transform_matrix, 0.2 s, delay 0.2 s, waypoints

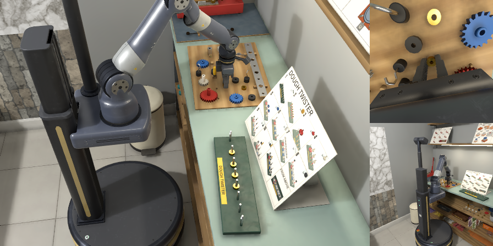R 516 168 20, 0 0 -100, -8 -100 0, 21. Base. Camera 192 -1176 1162, 7 70 -71, 99 -12 -2
matrix: 0.997 -0.079 0.001 0.516 -0.079 -0.997 -0.004 0.168 0.002 0.004 -1.000 0.020; gripper: 0.021
base: 0.000 0.000 0.000

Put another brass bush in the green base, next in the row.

matrix: 0.997 -0.079 -0.001 0.516 -0.079 -0.997 0.003 0.167 -0.001 -0.003 -1.000 0.039; gripper: 0.017
